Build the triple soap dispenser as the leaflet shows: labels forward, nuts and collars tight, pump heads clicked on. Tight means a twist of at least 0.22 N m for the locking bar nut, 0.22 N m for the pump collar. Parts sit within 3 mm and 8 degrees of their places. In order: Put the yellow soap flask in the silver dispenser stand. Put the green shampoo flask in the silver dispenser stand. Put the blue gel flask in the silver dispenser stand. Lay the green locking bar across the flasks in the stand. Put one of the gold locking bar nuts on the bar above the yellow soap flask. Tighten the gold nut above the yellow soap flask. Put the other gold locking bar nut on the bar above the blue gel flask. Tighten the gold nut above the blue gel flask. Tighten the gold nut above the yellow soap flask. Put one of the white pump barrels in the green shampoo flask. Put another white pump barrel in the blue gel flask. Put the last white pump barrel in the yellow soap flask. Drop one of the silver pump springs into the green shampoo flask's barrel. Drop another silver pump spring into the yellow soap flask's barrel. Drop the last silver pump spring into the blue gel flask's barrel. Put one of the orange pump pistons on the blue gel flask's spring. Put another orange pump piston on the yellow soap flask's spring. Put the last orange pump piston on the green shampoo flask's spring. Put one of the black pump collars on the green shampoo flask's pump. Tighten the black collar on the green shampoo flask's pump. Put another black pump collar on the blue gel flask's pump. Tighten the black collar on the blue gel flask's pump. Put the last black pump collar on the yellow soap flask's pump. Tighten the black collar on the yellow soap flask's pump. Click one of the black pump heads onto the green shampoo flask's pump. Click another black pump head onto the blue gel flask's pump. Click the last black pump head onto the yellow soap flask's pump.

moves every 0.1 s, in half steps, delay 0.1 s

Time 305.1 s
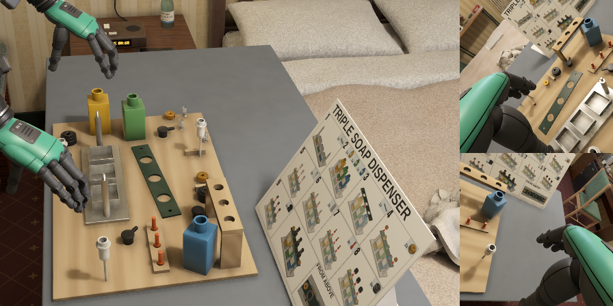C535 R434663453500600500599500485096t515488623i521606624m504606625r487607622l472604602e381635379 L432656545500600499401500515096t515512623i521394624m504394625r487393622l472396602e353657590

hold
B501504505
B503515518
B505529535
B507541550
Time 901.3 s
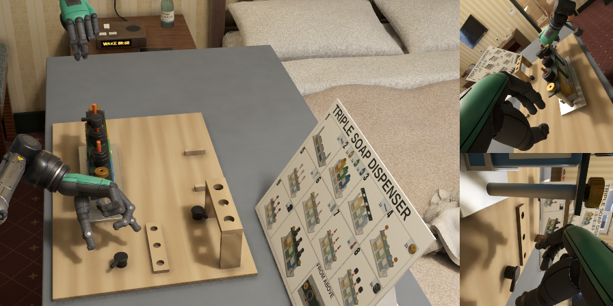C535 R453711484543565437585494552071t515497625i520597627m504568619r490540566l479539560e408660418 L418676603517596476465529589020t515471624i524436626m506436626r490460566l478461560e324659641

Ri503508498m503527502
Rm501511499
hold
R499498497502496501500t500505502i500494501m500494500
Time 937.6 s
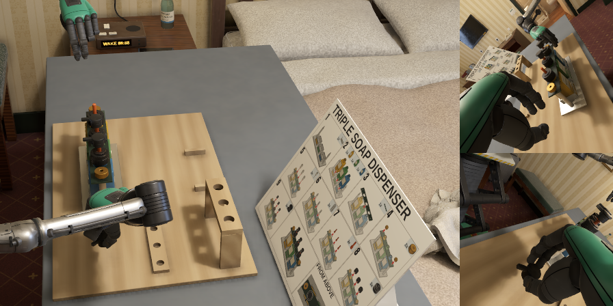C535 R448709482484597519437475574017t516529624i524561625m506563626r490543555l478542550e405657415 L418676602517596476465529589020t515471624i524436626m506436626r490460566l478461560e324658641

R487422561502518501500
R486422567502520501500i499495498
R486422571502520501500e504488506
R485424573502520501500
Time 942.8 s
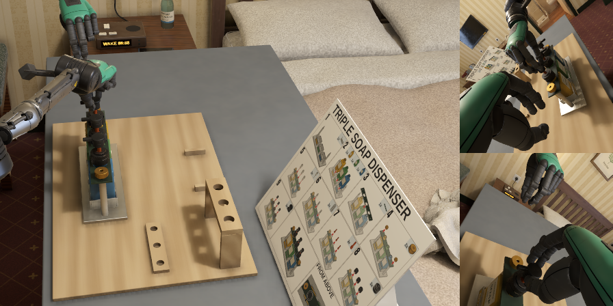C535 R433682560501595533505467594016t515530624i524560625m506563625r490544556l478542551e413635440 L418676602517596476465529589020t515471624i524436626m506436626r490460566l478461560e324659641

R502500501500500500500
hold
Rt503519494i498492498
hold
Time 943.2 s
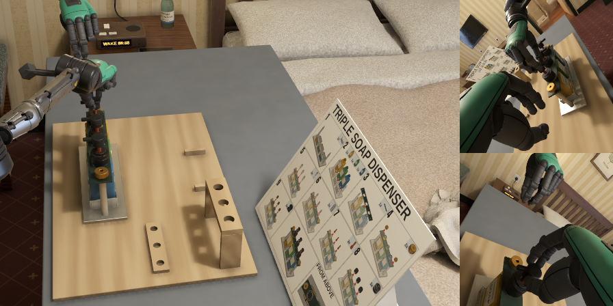C535 R433682560501595533505467594016t515530624i524560625m506563625r490544556l478542551e413635440 L418676603517596476465529589020t515471624i524436626m506436626r490460566l478461560e324659641

hold
R500500500
hold
hold
hold
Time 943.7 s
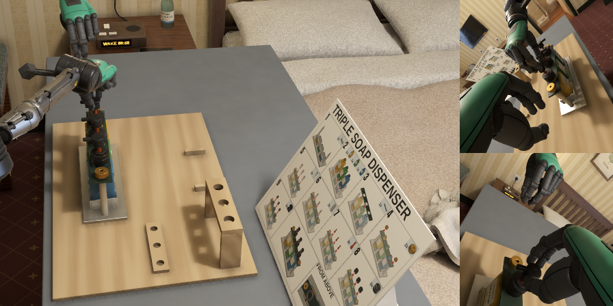C535 R433682560501595533505467594016t516530624i524560625m506562625r490544556l478542551e413635440 L418676603517596476465529589020t515471624i524436626m506436626r490460566l478461560e324659641

hold
R500500500
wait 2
Rt501516495i498493498m499490496
Rt500507498i499497499m500496498
Rt500499500i501500500m501500500
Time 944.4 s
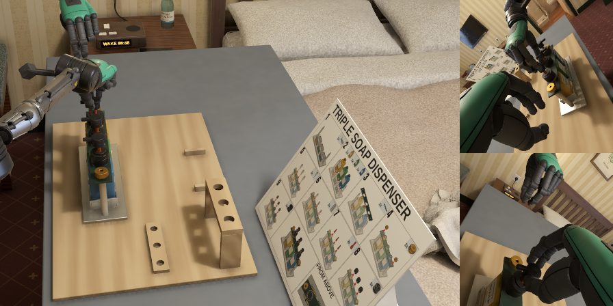C535 R433682560501595533505467594017t516530624i524561625m506562625r490544556l478542551e413635440 L418676603517596476465529589020t515471624i524436626m506436626r490460566l478461560e324659641

Rt500499500i500501500m500501500
Rt500499500i500502500m500502500
Rt500498500i500503500m500502500
Rt500496500i500505500m500505500
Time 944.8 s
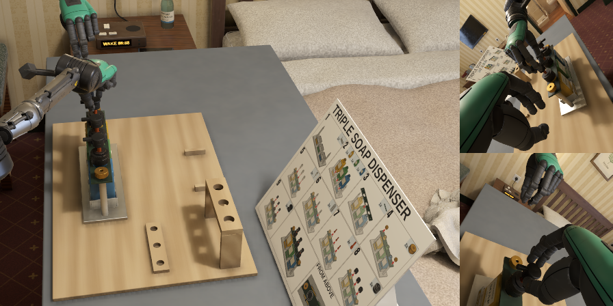C535 R433682560501595533505467594021t516528624i524563625m506565625r490544556l478542551e413635440 L418676603517596476465529589020t515471624i524436626m506436626r490460566l478461560e324659641

Rt500494500i500508500m500506500r500499502l500500503
Rt499496500r500498506l501498505
Rt499499500m500502500r500496506l501497504
Rr500498506l501498504
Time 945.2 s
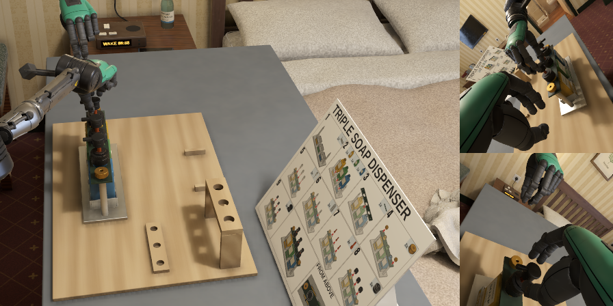C535 R433682560501595533505467594033t515523624i524571625m506571625r490542560l479541555e413636440 L418676603517596476465529589020t515471624i524436626m506436626r490460566l478461560e324659641

Rr500501503l500499504
Rr500501503l500500503
Rr500500502
hold
Rt500498500i500502500m500502500
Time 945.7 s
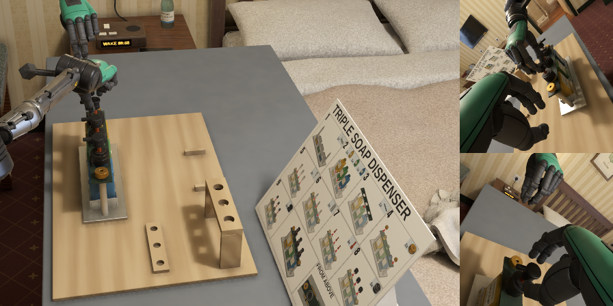C535 R433682560501595533505467594033t515523624i524571626m506571625r490541565l479539559e413636440 L418676603517596476465529589020t515471624i524436626m506436626r490460566l478461560e324659641

R498494499t500492500i500507500m500507500r500500501
R498490499t500491500i500508500m500508500
R501476489497500501500t500494500
R505464473
R508462450498498499500
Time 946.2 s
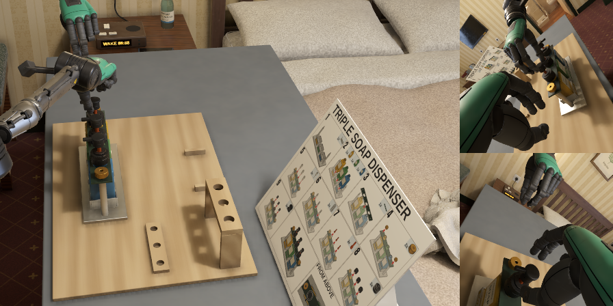C535 R433680559501595532505468595049t515515624i524579626m506579625r490540566l479539559e413635440 L419676603517596476465529589020t515471624i524436626m506436626r490460566l478461560e324659641

R510468429499498497500e482510443
R513478410499498497500e472514427
R515488397497496496500e467524420
R516500391e463530423
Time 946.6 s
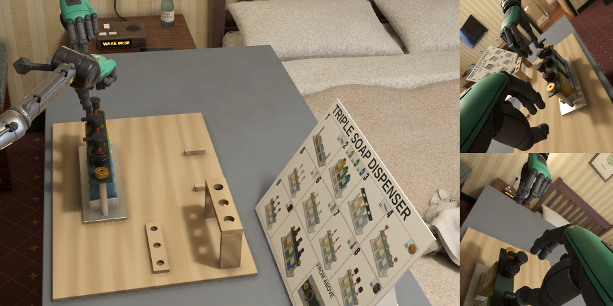C535 R436673545502595531504468595050t515515624i524579625m506579625r490540566l479539559e408636428 L419676603517596476465529589020t515471624i524436626m506436626r490460566l478461560e324658641

R516502391496496498500e461532428
R516504391497496496500e456532432
R515506388497496496500
R515506388496498498500
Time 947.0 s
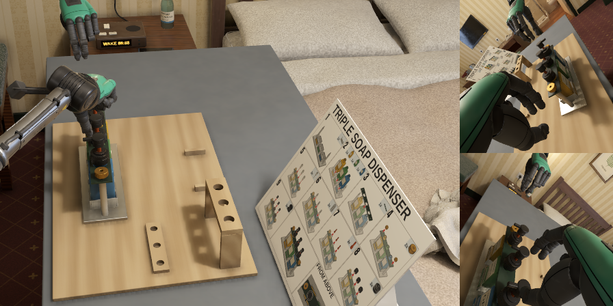C535 R439673522504595530501470595050t515515624i524579625m506579625r490540566l479539559e400643412 L419676603517596476465529589020t515471624i524436626m506436626r490460566l478461560e324659641

R517506389495498497500
R516508391495496497500
R516510391496496498500
R515510400496496498500e457520471
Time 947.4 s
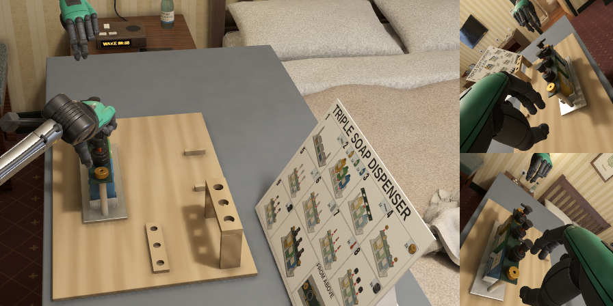C535 R442674498506596528498472596050t515515624i524579625m506579625r490540566l479539559e389651400 L418676603517596476465529589020t515471624i524436626m506436626r490460566l478461560e324659641

R513510414e464514479
R510508437498498499500e476510485
R508508459498498499500e485508494
R504504479
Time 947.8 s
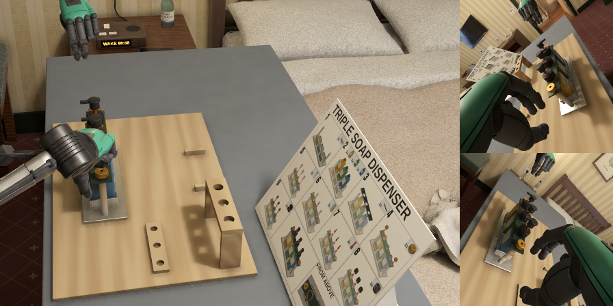C535 R445676480507596528496473596050t515515624i524579625m506579625r490540566l479539559e382655395 L418676602517596476465529589020t515471624i524436626m506436626r490460566l478461560e324659641

hold
hold
R500498500
hold
